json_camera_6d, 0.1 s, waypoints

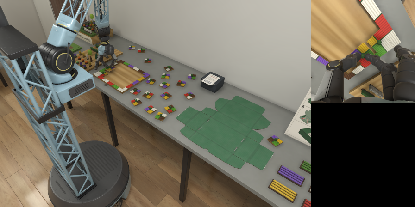R -351 -290 1746, 3 75 66, -100 3 2, 9, tips 0 -18 176, 30 95 176, 0 14 178, -30 95 176. Base. Camera 999, -2 -75 -66
{"arm": {"position": [-0.351, -0.290, 1.746], "rotation": [0.008, 0.657, -0.754, -0.999, 0.030, 0.016], "gripper": 0.009, "thumb": [0.000, -0.018, 0.176], "index": [0.030, 0.095, 0.176], "middle": [0.000, 0.014, 0.178], "ring": [-0.030, 0.095, 0.176]}, "base": [0.000, 0.000, 0.000]}

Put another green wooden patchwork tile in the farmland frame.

{"arm": {"position": [-0.360, -0.287, 1.754], "rotation": [0.029, 0.658, -0.752, -0.999, 0.038, -0.005], "gripper": 0.000, "thumb": [0.000, -0.011, 0.173], "index": [0.030, 0.095, 0.176], "middle": [0.000, 0.003, 0.173], "ring": [-0.030, 0.095, 0.176]}, "base": [-0.001, 0.000, 0.000]}
